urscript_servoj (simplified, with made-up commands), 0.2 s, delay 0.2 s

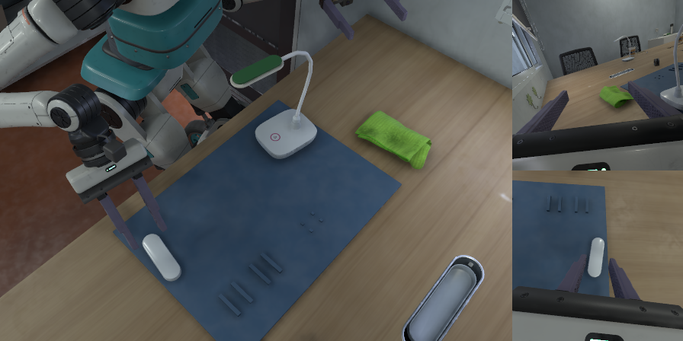R joints 124 136 -119 144 -126 82 36, 289 -494 73, 47 -24 -85, -44 -90 1, 48. L joints -3 7 14 125 70 -60 128, 507 156 158, 75 -65 -7, -66 -75 -8, 128. Torso joints 262. Base. Camera 625 -724 802, -24 50 -83, 90 43 0
right: servoj([2.1720, 2.3684, -2.0689, 2.5053, -2.2040, 1.4326, 0.6236])
right: rq_move(159)
left: servoj([-0.0471, 0.1214, 0.2387, 2.1787, 1.2209, -1.0479, 2.2414])
left: rq_move(0)
set_torso([0.262])
set_base([0.000, 0.000, 0.0000])

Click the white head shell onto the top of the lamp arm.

right: servoj([2.1570, 2.3530, -2.0909, 2.4904, -2.2236, 1.4050, 0.6442])
left: servoj([-0.0473, 0.1208, 0.2383, 2.1781, 1.2204, -1.0474, 2.2405])
set_base([0.000, 0.000, 0.0002])
